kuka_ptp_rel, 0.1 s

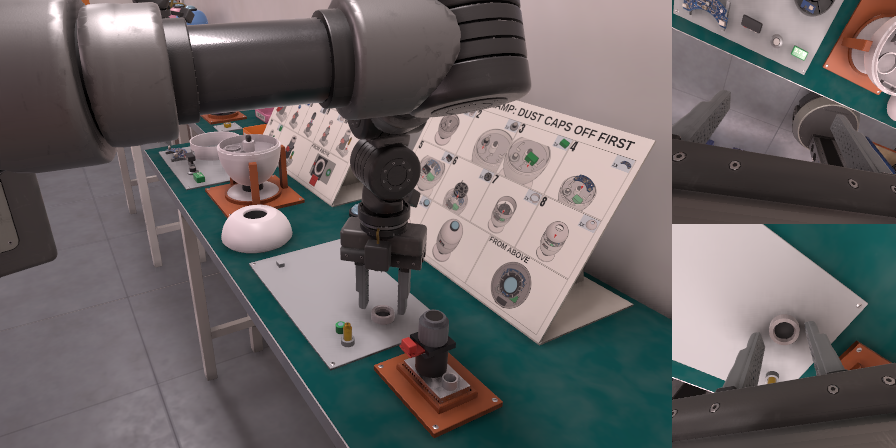R joints 93 27 -117 98 -65 -1 126, 518 -222 853, 0 0 -100, 56 -83 0, 46. L joints -51 132 41 88 -72 25 124, 529 482 1053, 0 0 -100, 0 -100 0, 110. Torso joints 746. Camera 47 -710 1315, 56 70 -45, 77 -63 -2

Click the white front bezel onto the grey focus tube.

R: PTP_REL {A1 -0.56, A2 -0.05, A3 -0.02, A4 -0.68, A5 0.31, A6 0.12, A7 -0.32}
